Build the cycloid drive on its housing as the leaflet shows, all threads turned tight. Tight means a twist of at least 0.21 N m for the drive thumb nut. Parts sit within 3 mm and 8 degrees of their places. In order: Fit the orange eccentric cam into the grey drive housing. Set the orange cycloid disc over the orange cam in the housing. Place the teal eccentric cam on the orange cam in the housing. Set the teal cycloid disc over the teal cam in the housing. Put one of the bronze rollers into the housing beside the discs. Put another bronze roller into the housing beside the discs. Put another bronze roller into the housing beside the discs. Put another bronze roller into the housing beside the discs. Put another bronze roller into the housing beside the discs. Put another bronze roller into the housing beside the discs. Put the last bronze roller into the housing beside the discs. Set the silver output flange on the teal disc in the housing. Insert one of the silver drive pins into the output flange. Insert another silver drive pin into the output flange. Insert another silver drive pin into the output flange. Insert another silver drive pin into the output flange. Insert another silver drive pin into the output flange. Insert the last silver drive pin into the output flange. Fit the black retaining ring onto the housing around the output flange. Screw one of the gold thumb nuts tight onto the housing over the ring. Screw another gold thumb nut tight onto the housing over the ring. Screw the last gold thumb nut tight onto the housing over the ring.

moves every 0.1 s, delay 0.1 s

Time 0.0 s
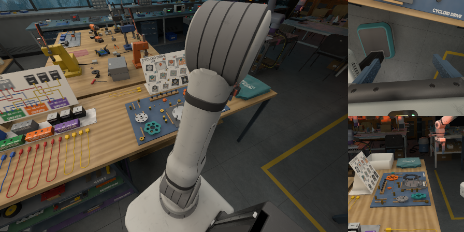C547 R564615373500600499574501567110e519517301 E458548

hold
B500500498
B499500492
B498500483
B497500470
R501500500 B496500459
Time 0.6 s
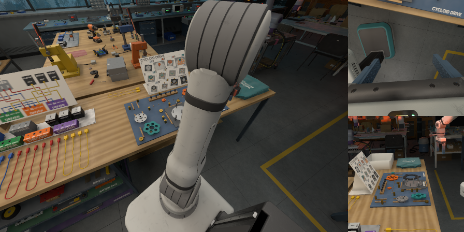C547 R563615373500600499574501567110e518517301 E458548

R501500500 B494500448
B494500437
B493500428
R501500499 B492501420
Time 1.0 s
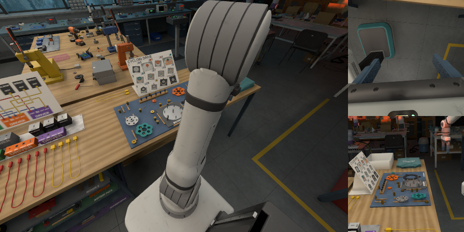C547 R564615373500600499574501567110e518517302 E458548

B491501412
B491501403
B491501395
B490503390
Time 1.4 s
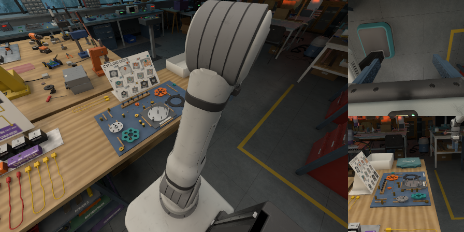C547 R564615373500600499574501567110e517517302 E458548

R500500499500501500500 B488504387
B490501385
B491502384
B488507389
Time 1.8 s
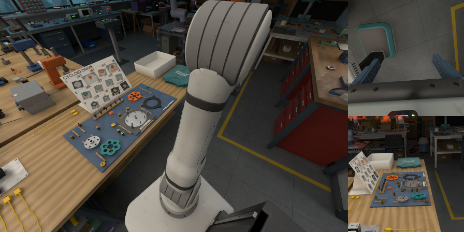C547 R564615372500600499575501567110e517518301 E458548

B489505391
B492502394
B490508402
B489509410
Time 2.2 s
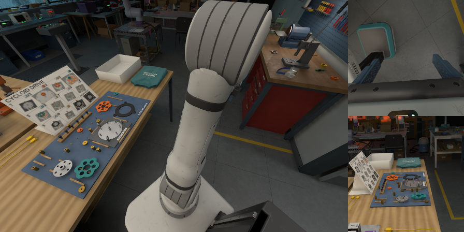C548 R564616372500600498575502567110e517518299 E458548

B492504416
B491507417
B489512429
R498494491 B492507440
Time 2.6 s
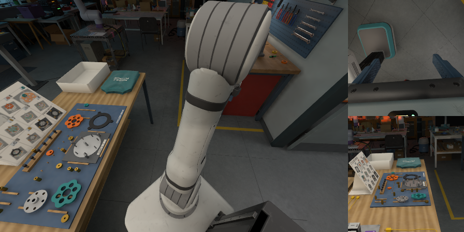C547 R564616372500600498575501567110e518518301 E458548

B494506444
R500504506499499500500 B493510453
B495509459
B498508466
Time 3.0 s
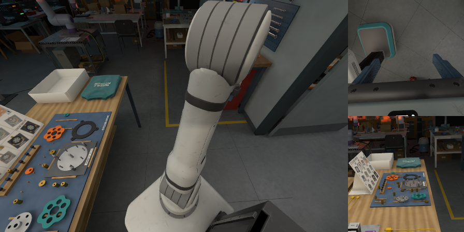C547 R564615373500600499574501567110e518517303 E458548

B499509473
B500510481
B503509488
R499500502 B509509490
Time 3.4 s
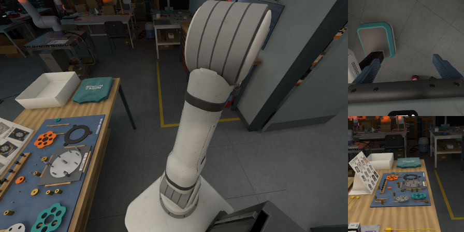C547 R564615373500600499574501567110e519517302 E458548

B517509487
B526509481
B534508472
R500501502 B541507464
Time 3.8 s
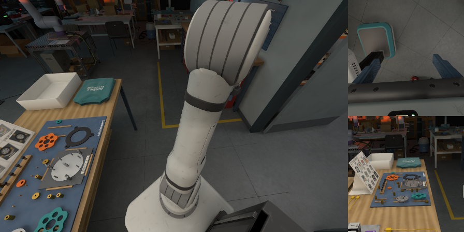C547 R563615373500600499574501567110e520517300 E458548

B547505455
B551504448
B554502443
B555501440
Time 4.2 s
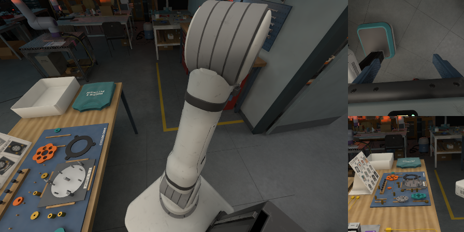C547 R564615373500600499574501567110e520517299 E458548

B555499441
B553498443
B549498447
B542497454
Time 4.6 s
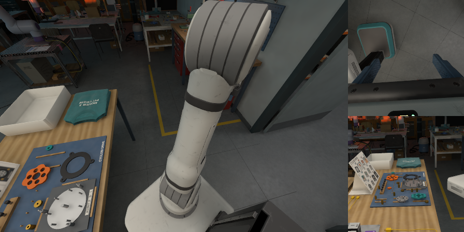C547 R564615373500600499574501567110e520517299 E458548

B535496460
B526496468
B517496478
B508495486
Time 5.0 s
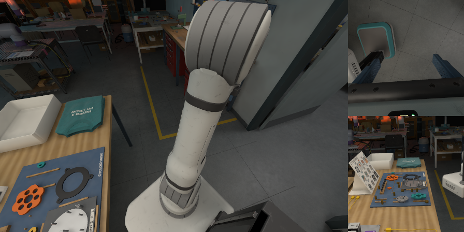C547 R564615373500600499574501567110e519517300 E458548

B503495496
R500500500 B502494507
B502494520
B502494535
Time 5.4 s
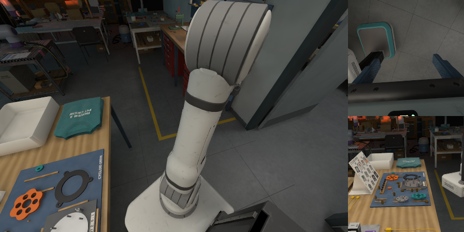C547 R563615373500600499574501567110e519517301 E458548

R499500501 B503494551
B504495564
B505495577
R499500500 B505494588
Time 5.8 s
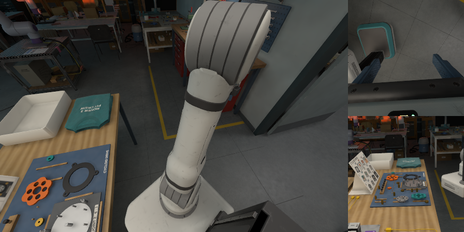C547 R563615373500600499574501567110e520518301 E458548

R500500500 B505494598
R499500500 B505495608
R498499500500499500500 B505494616
B505494621
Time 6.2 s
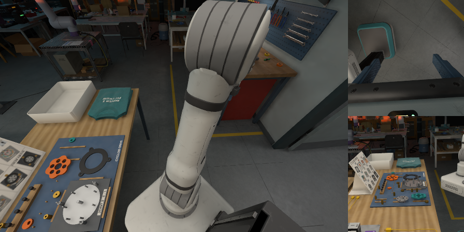C547 R563615373500600499574501567110e520517301 E458548

R502500500 B506496623
R497500500 B507496623
B504493620
B505495615
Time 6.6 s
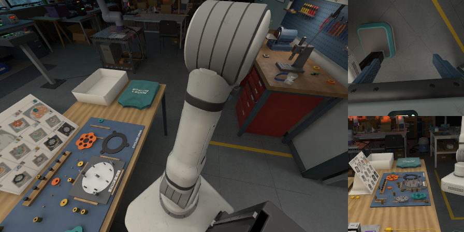C547 R563614373500600499573500568110e521517301 E458548

B508499608
B507496604
R504501500 B507494598
B509498587
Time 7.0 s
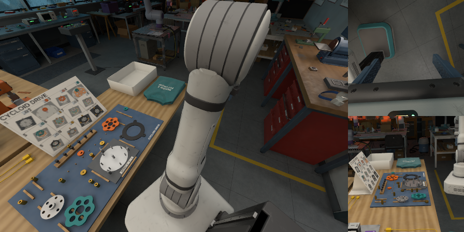C547 R563615373500600499573501568110e519517301 E458548

B508497581
R499499500 B505494572
B506497560
B505498550
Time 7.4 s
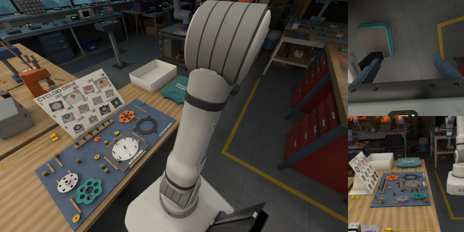C547 R563615373500600499573501568110e518518301 E458548

R497499499 B504496539
B503496528
R502500500500501500500
hold
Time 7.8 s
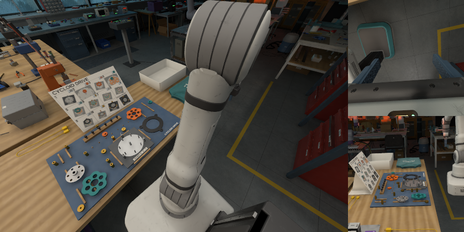C547 R563615373500600499573501568110e518518301 E458548

R501500499
hold
hold
hold
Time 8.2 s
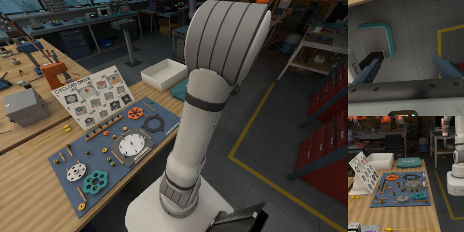C547 R563615373500600499574501567110e519517301 E458548

hold
hold
hold
B500500500 E509501
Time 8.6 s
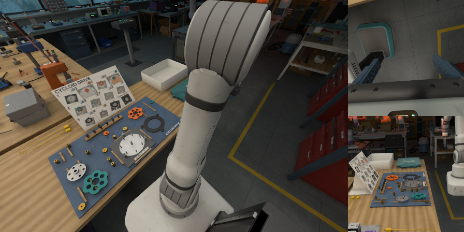C547 R563615373500600499574501567110e519517301 E458548

E532504
E565508
E595511
E610513
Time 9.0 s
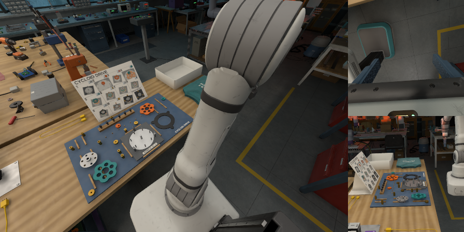C548 R585614361500600499584501555110e530517298 E467549

E604512
E579510
hold
hold
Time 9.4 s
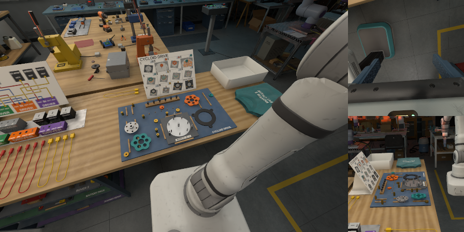C551 R631613317500600499599501516110e554516281 E491552

hold
hold
hold
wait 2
R495500504500500500460
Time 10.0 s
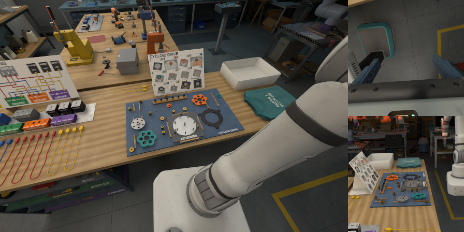C552 R635613311500600499599501512110e557516279 E494552

R487500509500499500460
R474500517500499500460
R463500525500499500500
R455500531500498500460
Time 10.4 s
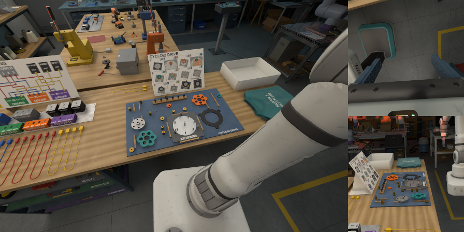C552 R629614315500600499599501513100e553515279 E494552

R450500534500498500460
R448500535501498501462
R448500535501498501500
R449501535501498501500
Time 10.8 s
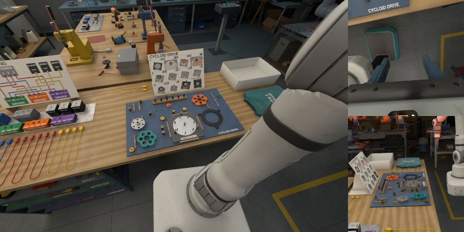C552 R609613329500600499599500516064e543514277 E494552

R449501535500498501500
R448501535500497501500
R448503535
R448510535501498501500
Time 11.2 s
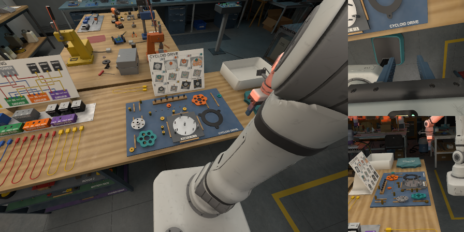C552 R587614344500600498598500519044e539513276 E494552

R449517536501498501500
R449525536501498501500
R448531536501498501500
R448533536500498501500
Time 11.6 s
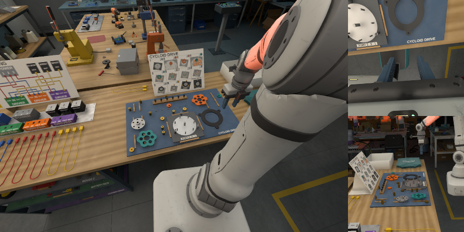C552 R565620358501600499598500522044e539514283 E494552

R448533536500498501500
R448534536501498501500
R448534536501498501500
R448534535500497501500
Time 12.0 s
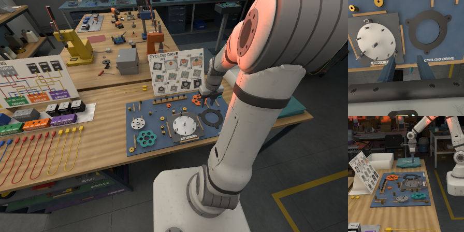C552 R543635373500600499597500525044e536518300 E494552

R449534536
R449534536501498501500
R448534536501498501500
R448534536501498500500
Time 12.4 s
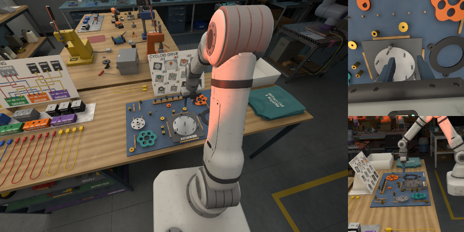C552 R521649388500600499596500528044e528527320 E494552

R449534536501498500500
R452532533501498501500
R457528529500498501500
R469521522
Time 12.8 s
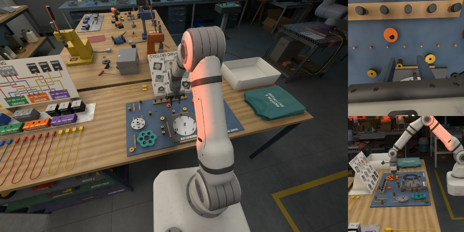C552 R500663402501600499595500531044e517540336 E494552

R481513514501499501500
R492506506
R497501502
R499500501500500500500
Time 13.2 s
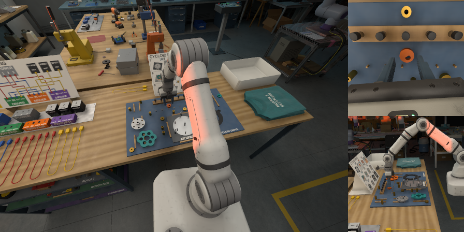C552 R490669409500600500595500533044e511548342 E494552

R500500500
R501501500
R502506501
R502513502
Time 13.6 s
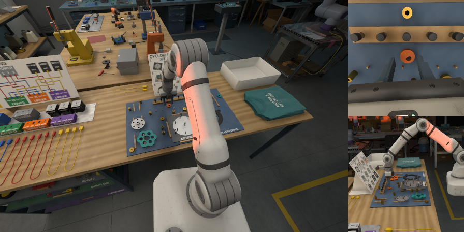C552 R490669409500600500595500533044e511548342 E494552

R501515502
R501512501
R501507500
hold
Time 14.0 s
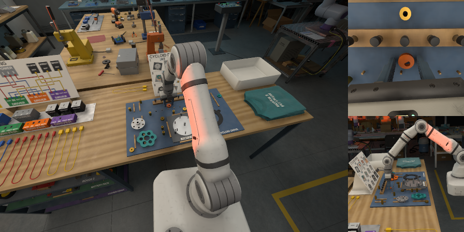C552 R490675409500600500594500533044e511552345 E494552

hold
R500499500500499499500
hold
R499500499500500500500
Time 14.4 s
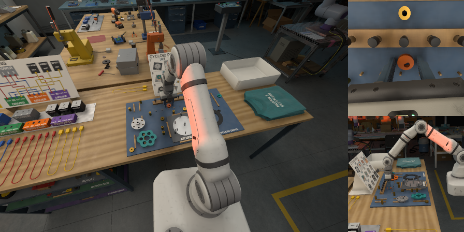C552 R491675410500600500594500533044e510552345 E494552

R500500499500500500460
R500499500500500500460
R500499500500500500460
R500500500500500500461
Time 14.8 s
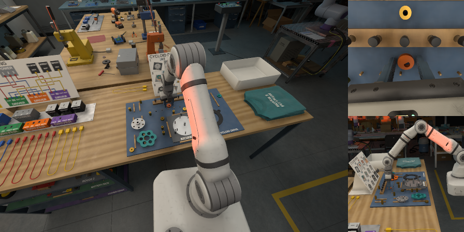C552 R490675409501600500594500533039e510552345 E494552

hold
hold
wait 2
R501496499500502500500
R502491497500504500500
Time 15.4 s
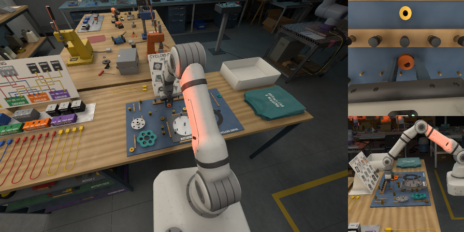C552 R490675409501600500594500533033e510552345 E494552

R506482491500511500500
R510474483500521500500
R515469476500532500500
R519469470500539500500
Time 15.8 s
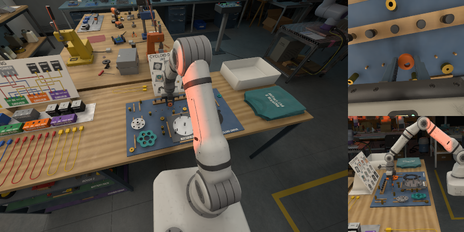C552 R494667404501600500599499511033e512546340 E494552

R522477467499543501500
R522486466499545501500
R522494467499545500500
R522498467499545500500
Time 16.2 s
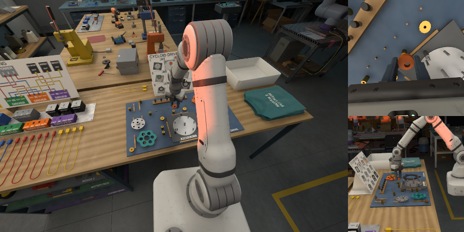C552 R503658391500600500586500449033e518534328 E494552

R522500466500545500500
R522500466500545500500
R521501466499544500500
R520503468499543500500
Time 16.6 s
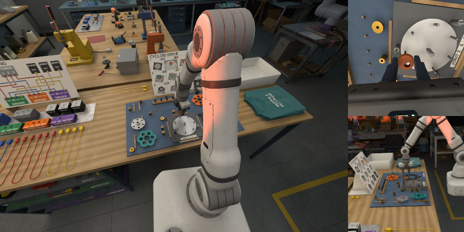C552 R512658376500600500536500407033e523527320 E494552

R517506474499537500500
R513508480500528500500
R508509488500517500500
R504507494500508500500
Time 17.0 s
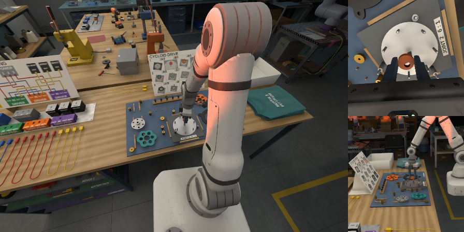C552 R519661366500600500488500401033e527524315 E494552

R501504498
hold
R500500500
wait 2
R499502499
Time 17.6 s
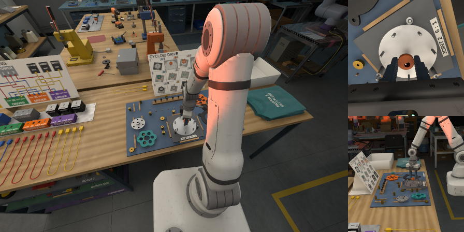C552 R519662365499600500484500401033e527525315 E494552

R498504498499501499500
R499504498
R499505499
hold
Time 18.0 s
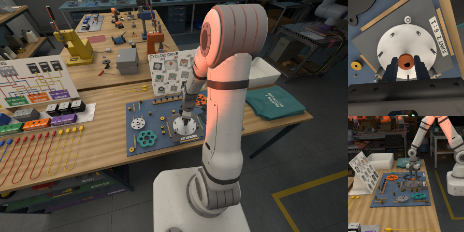C552 R519664364500600499483499401033e527525316 E494552

hold
hold
R500500500
R500501500
R500505500
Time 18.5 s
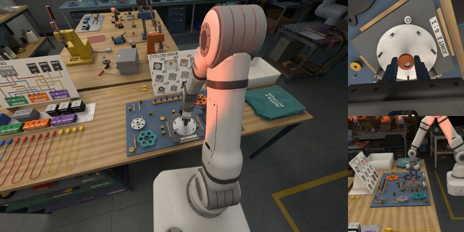C552 R519664364500600499483499401033e526525317 E494552

R500510500
R500514500
R500515500
R500512500
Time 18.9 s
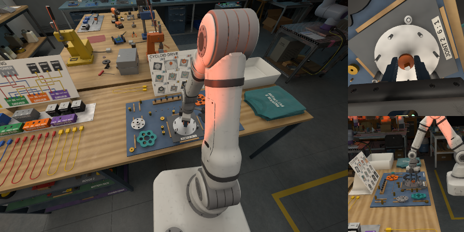C552 R519669364500600499483499401033e526527320 E494552

R500509500
hold
hold
R500501500500500500511
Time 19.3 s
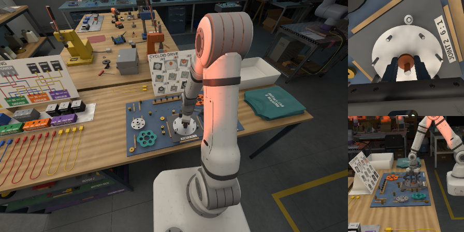C552 R519672364500600499483499401033e525529324 E494552

hold
hold
hold
hold
R501497500
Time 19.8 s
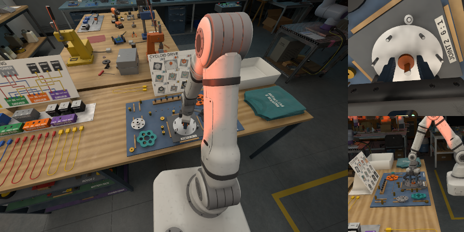C552 R519672364500600499483499401044e525529324 E494552

R501493500
R500489499
R499486499
R500487500
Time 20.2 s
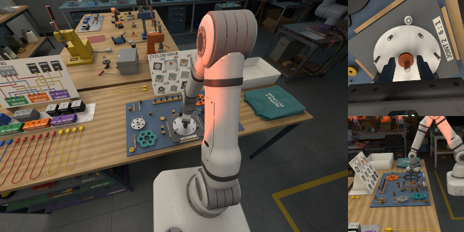C552 R519668364500600499483499401044e526528321 E494552

R500491500
hold
R500499500
hold
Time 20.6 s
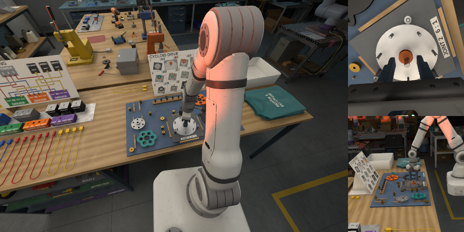C552 R519665364500600499483499401044e526526318 E494552

hold
R500496500
R500492500
R501489502500498500500
R503489507500496500500
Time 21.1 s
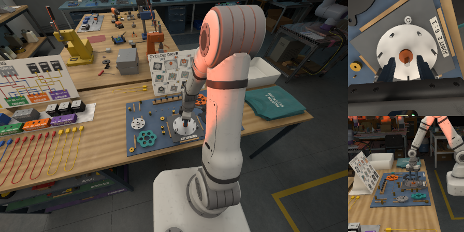C552 R519664364500600499483499401044e526525317 E494552

R509492518499490500500
R515495529499483499500
R520498541499476499500
R524499548499471499500
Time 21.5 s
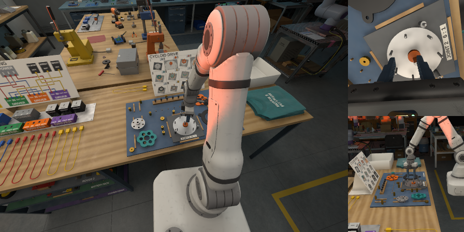C552 R523660372501600498498498400044e528526318 E494552

R526500552499469498500
R526500553499469498500
R525500552499469498500
R526500552500469498500
